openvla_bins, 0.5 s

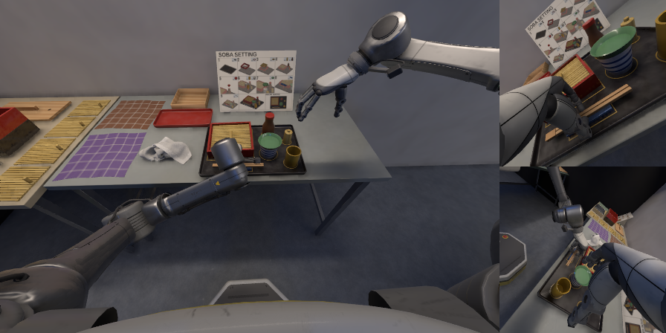R 226 -165 562, 0 63 77, -100 4 -3, 104, tips 9 -10 133, 25 113 135, 6 113 135, -11 113 132. L -50 -4 715, 1 59 81, 4 81 -59, 2, tips 18 -38 122, 19 -64 124, 7 -48 69, -11 -46 62. Base. Head -3 50. Camera 1393, 0 -64 -77

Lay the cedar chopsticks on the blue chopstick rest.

128 128 128 128 128 128 255 128 128 128 128 128 128 128 128 128 128 128 128 128 128 128 128 128 128 15 128 134 129 127 122 130 128 128 128 128 128 128 128 128 128 128 128
